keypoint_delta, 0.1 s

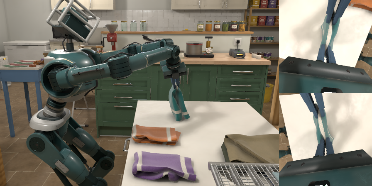R 189 329 1264, 20 90 40, 98 -21 -1, 7. L 189 327 1354, 20 93 -31, -98 21 2, 8. Base. Camera 1312, 0 28 96, 100 0 0

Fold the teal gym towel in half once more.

R483507500509498500500499500 L483507501509498500500499500 B500500500
